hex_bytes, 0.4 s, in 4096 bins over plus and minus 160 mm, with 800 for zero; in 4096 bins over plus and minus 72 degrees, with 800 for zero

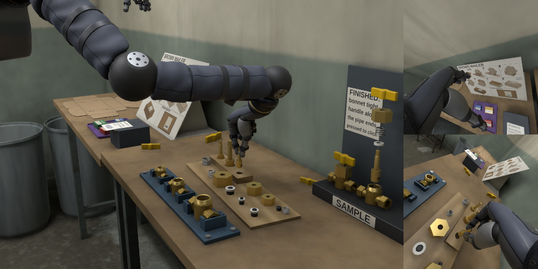R 86 364 1021, -2 100 5, -49 -5 87, 0, tips 15 36 124, 16 54 126, 6 44 68, -10 40 61, -21 39 55. L -215 21 1492, 0 100 0, -48 0 -88, 96, tips 15 12 123, 21 -106 124, 4 -106 125, -13 -107 122, -28 -104 102. Base. Camera 448, -1 30 95, 100 3 0

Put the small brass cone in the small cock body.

B3FA177BE8067F18EDFFF8008008008008008008008017DB8018017E97F780C7DE800800800800800800000800800800800800800800800800800800800800800800800800800
